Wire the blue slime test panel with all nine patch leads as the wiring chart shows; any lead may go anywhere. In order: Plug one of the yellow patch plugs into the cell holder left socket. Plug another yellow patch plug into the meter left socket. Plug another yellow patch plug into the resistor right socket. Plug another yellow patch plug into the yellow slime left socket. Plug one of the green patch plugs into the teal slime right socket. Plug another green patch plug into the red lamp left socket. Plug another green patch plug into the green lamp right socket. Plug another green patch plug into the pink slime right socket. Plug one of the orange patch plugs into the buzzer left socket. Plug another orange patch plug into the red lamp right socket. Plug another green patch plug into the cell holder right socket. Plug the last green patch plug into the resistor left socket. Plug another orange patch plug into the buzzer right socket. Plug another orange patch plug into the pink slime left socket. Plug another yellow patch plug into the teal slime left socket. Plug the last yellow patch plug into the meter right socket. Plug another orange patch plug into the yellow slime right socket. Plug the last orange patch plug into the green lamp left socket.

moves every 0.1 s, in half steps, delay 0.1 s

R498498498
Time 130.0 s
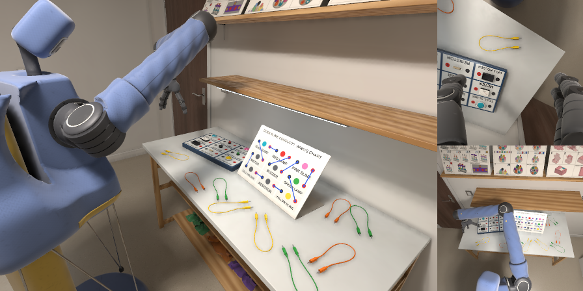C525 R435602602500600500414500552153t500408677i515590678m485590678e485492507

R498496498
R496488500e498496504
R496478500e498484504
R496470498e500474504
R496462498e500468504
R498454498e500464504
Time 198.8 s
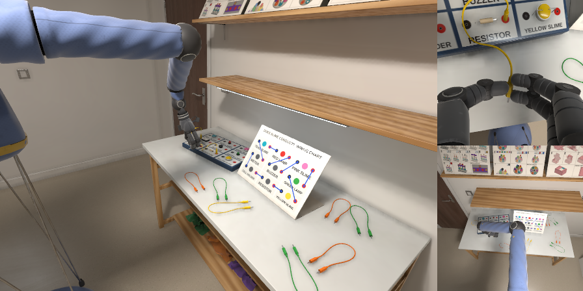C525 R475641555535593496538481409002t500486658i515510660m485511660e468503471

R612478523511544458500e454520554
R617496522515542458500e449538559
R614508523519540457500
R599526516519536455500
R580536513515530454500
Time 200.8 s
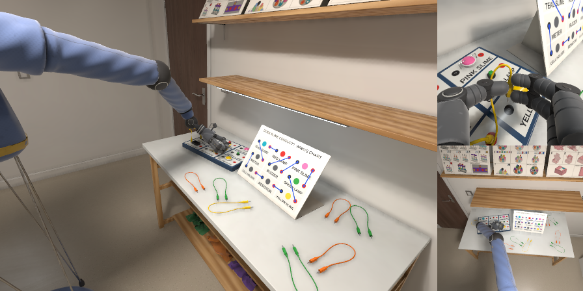C525 R518650561581554479474501403002t500486658i515510660m485511660e438536495

hold
R498506498e489528495
R498516496e487540493
R499524494e483544494
R498520496e482538498
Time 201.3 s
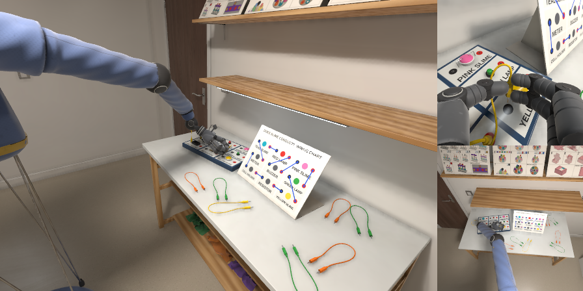C525 R518653561581554478474500403002t500486658i515510660m485511660e438539494

R496516497
R492510499
R490508501
R488506501
R488506501
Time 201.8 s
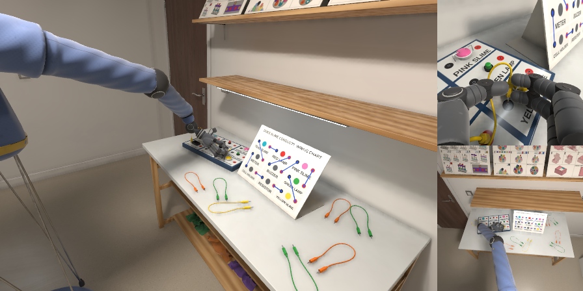C525 R517658561581554478474501403002t500486658i515510660m485511660e434544494

R488508501
R488506501e486526498
R490500501e493522495
R490500499
R486498502498500500500
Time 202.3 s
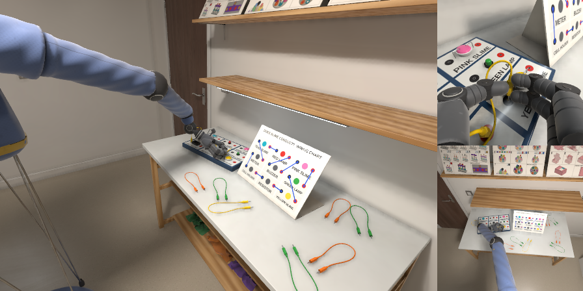C525 R516659561581554478474501403002t500486658i515511660m485511660e434547493

R482496504
R480494504498500502500
R478494505499500508500
R476494505500500514500t500506497i500496498m500495497
R478496503500500520500
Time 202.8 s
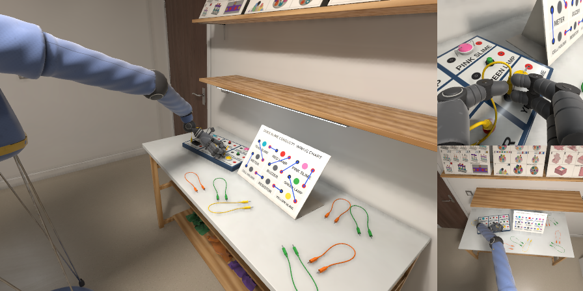C525 R513657562579556478474499404003t500486659i515510659m485511660e434546494

R482498502503500528500
R490496499508500537500
R494492497514502547500
R500490496516502552500
R500492496516500552500
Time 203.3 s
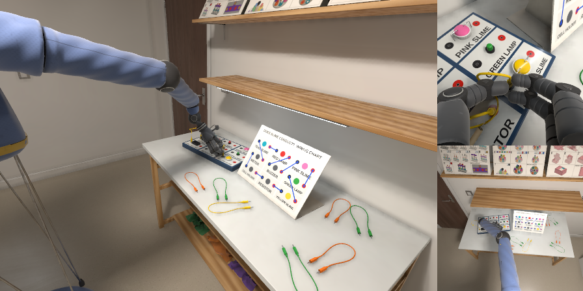C525 R510658563558579482474498403000t500486659i515510659m485507658e448536486

R500494496516500552500
R500496496516500550500
R498502498512500533500
R496510497
R492512497
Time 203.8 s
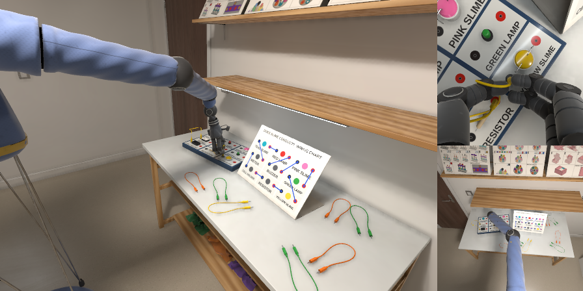C525 R510658564526596494474500403000t500487659i515511658m485507658e463531472

R491514495
R495516493
R499516492
R503516492
R503516494
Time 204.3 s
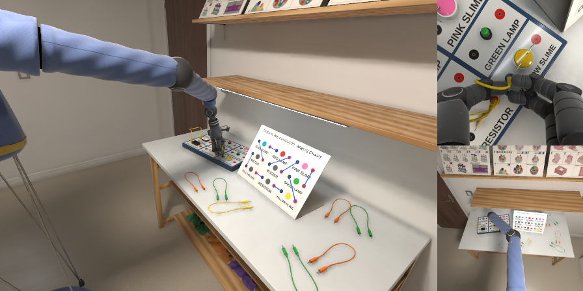C525 R510658563526596494474501403001t500486659i515510657m485507658e463532472

R500514496
R496508500
R494508499
hold
hold
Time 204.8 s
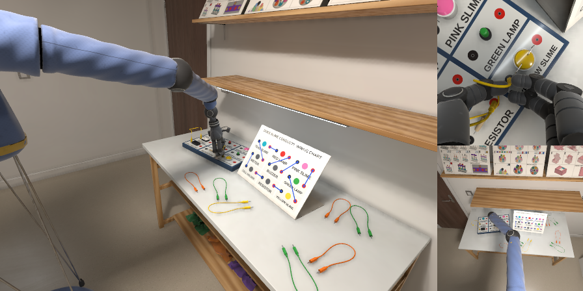C525 R510659563525596494474501403000t500486659i515511657m485507658e462533472

R494506497t500505498i500496501
R494502497t500502499i500498500
R494500497t500499500i500501500m500501500
R496498497t500498500i500502500m500502500
R496496497t500496500i500504500m500504500
R494492499t500495500i500505501m500505500
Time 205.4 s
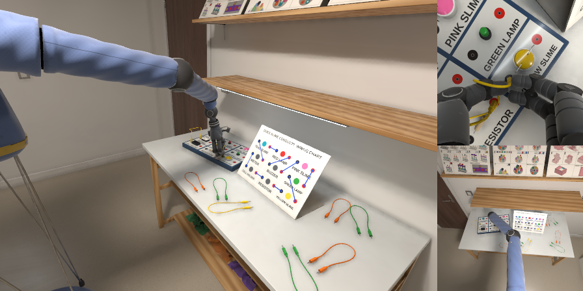C525 R510659563525597494474500403002t500485659i515511656m485508658e463532472

R490488499t500493499i500511502m500511501
R486482500i500507502
R478468503i500505502
R468452506500502500500m500504501
R463432507508510497500
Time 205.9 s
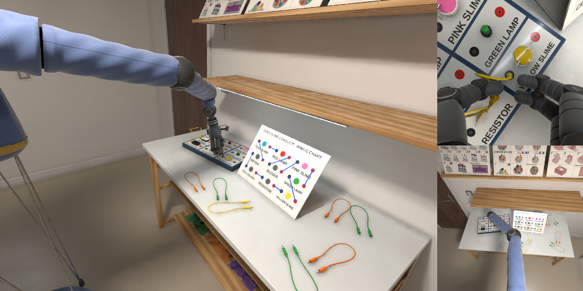C525 R507656563525597494474500403020t500478658i515520659m485519659e464530471

R462420505518522496500i500500501
R471418497534536494500
R481424494546546495500
R487432490554556498500
R488440487565566502500e556516378
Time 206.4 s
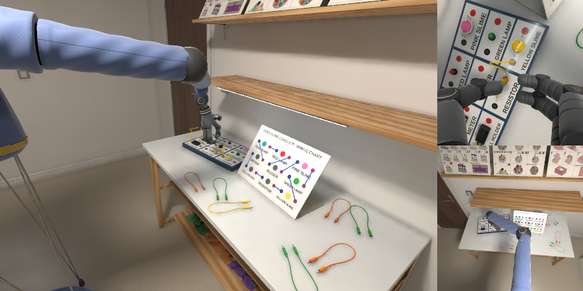C525 R500635564531594512448528419021t500477658i515521660m485521660e481522447

R488450487571574508500
R488460485574576515500
R488470485573572521500
R490478487568564526500
R493484489557550523500
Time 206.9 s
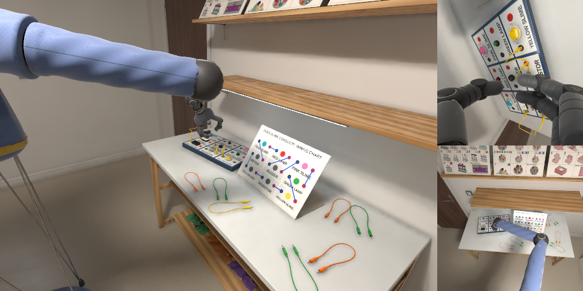C525 R497624562541580544412548495021t500477658i515521660m485521660e490533416

R495488491542534517500
R495492495525518509500
hold
R496498500504500502500
hold
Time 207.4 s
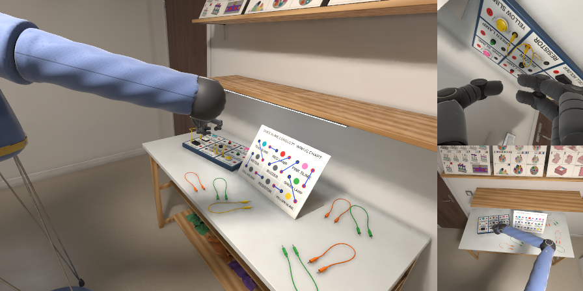C525 R497622561544571554410536526021t500477658i515521660m485521660e490538406

hold
hold
Re491532493
R496496500e484554488
Re480564486
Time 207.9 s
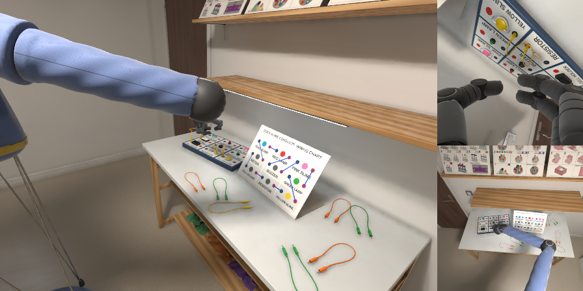C525 R497622561543571555410535526021t500477658i515521660m485521660e489544405

Re478562486
Re476564487
Re475562489
Re475560491
Re473560491
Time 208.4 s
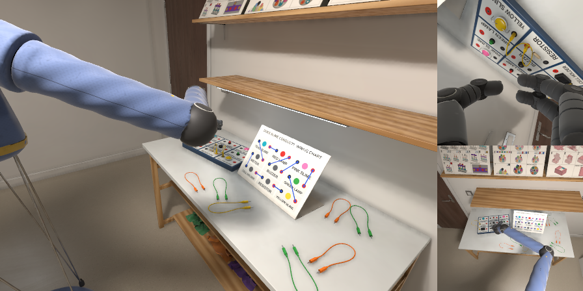C525 R497622561543572555410535526021t500477658i515521660m485521660e482560401

Re469562494
Re467562494
Re465560496
Re461562497
Re460562499
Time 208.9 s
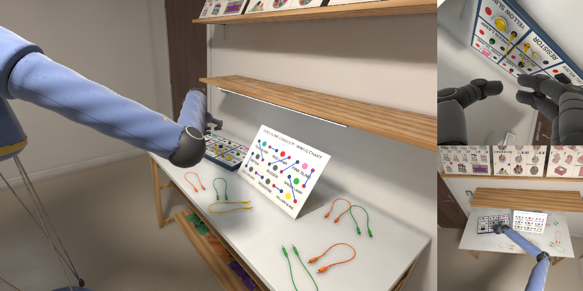C525 R497622561543572555410534525021t500477658i515521660m485521660e473576400

Re458560501
R498496500e456558503
R498496500e454558503
Re452556506
Re451554508
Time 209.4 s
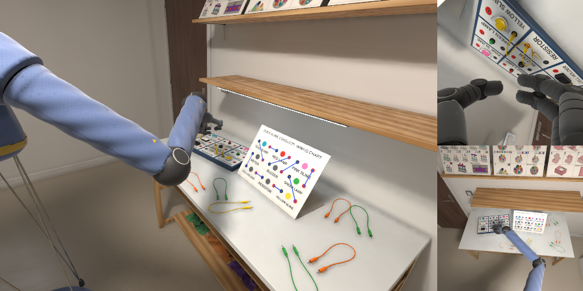C525 R497622561543572555410534525021t500477658i515521660m485521660e464589401

Re449552508
R496496498500502498500e449550510
Re449548512
Re447546512
R498498500e447542512
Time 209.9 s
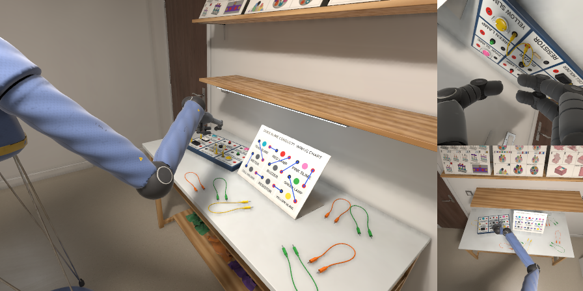C525 R497622561543572555410534525021t500477658i515521660m485521660e448605405

Re434550518
Re436546518
Re451532514
Re436540522
Re409554533
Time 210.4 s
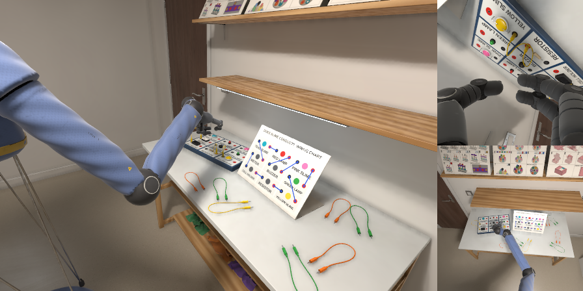C525 R497622561543572555410535526021t500477658i515521660m485521660e439611408

Re430538524
Re459520513
R498500498500502498500e465516510
Re475512507
hold
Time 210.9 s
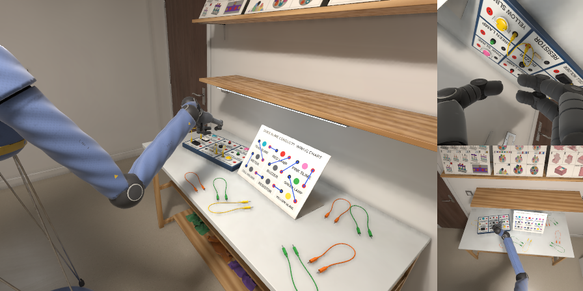C525 R497622561543572555410535526021t500477658i515521660m485521660e421621415

hold
hold
hold
B501501497
B503503488
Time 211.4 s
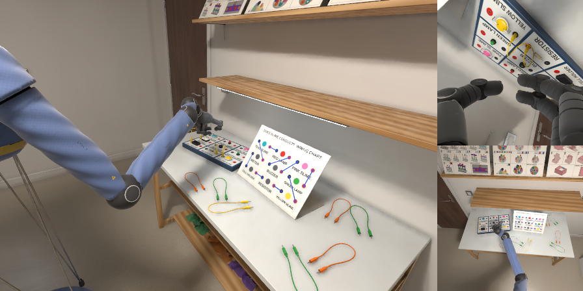C525 R497622561544571555410535526021t500477658i515521660m485521660e420622415

B506506475
B510510463
B513512453
B515514443
B517517435
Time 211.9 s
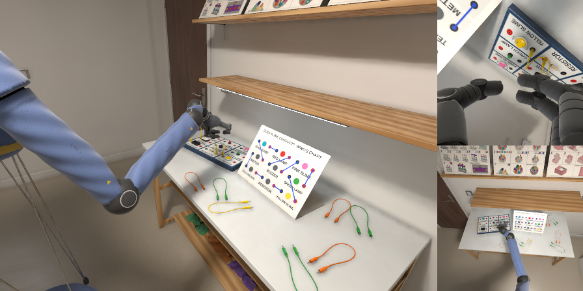C525 R514622541550571549414535537021t500477658i515521660m485521660e420621404

B519518429
B520519424
B521519422
B521519422
R496496500 B521519424
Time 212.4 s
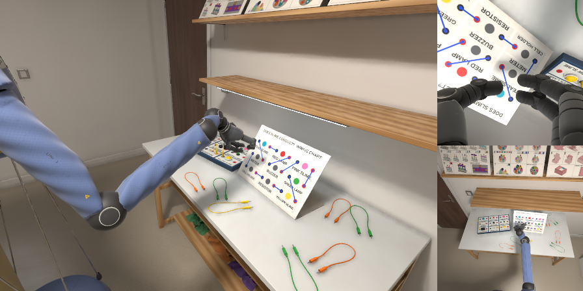C525 R542622492562571533427535559021t500477658i515521660m485521660e414622386

B519518428
B517517434
B515515443
B513512452
B510509463
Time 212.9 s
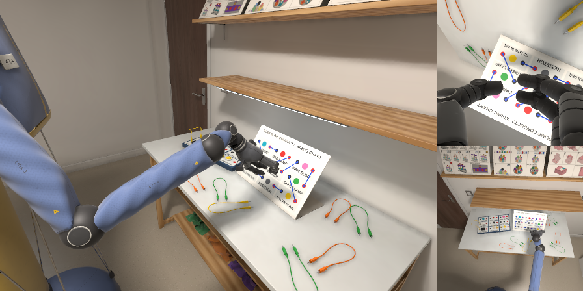C525 R554622443568571518444535575021t500477658i515521660m485521660e405622372

B506507475
B503504488
hold
hold
hold
